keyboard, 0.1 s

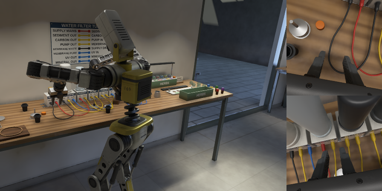R -394 565 1916, -29 87 39, 81 0 59, 24. L -544 614 1598, -25 91 34, 81 0 59, 40. Base. Camera 727, 2 31 95, 100 -7 0

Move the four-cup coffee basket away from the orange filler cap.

L> a21 r2 s9 i1
